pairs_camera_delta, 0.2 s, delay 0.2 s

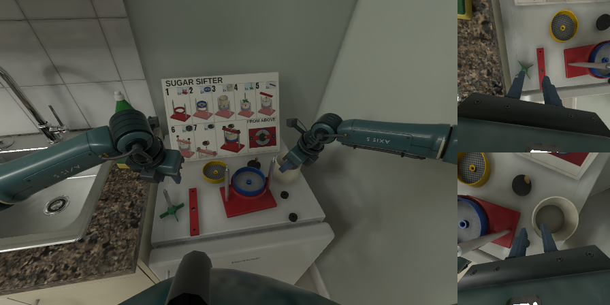R 194 46 658, -25 51 82, 71 -48 51, 28. L -158 68 519, 5 50 87, 99 10 -11, 36. Base. Head -8 43. Camera 1426, 0 -73 -68

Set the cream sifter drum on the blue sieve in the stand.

R: position x=-6 y=+15 z=+22 | L: position x=+0 y=+0 z=+0 | base forward=+0 left=+0 turn_left=+0.0
